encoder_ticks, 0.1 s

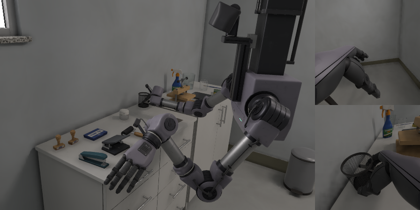R joints 27 39 62 -14 -63 125, 554 -746 40, 65 -30 -70, -42 -91 -1, 71, tips 15 5 125, 25 91 125, 5 89 125, -14 85 122, -36 85 109. L joints 27 3 116 -40 -96 61, 531 406 179, 50 15 -85, -20 -94 -29, 96, tips 15 12 123, 26 -105 124, 5 -106 125, -16 -106 122, -40 -102 103. Torso joints 344. Base. Camera 401 1069 651, 3 -94 -33, -100 -5 5
2350,2495,2754,1890,1326,3465,71,15,5,125,25,91,125,5,89,125,-14,85,122,-36,85,109,2356,2087,3365,1588,952,2737,96,15,12,123,26,-105,124,5,-106,125,-16,-106,122,-40,-102,103,344,0,0,2048

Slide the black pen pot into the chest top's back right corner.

2390,2489,2691,1872,1357,3459,56,16,16,125,24,83,125,5,86,125,-14,85,122,-36,85,109,2356,2087,3366,1589,951,2737,96,15,12,123,26,-105,124,5,-106,125,-16,-106,122,-40,-102,103,344,0,0,2048
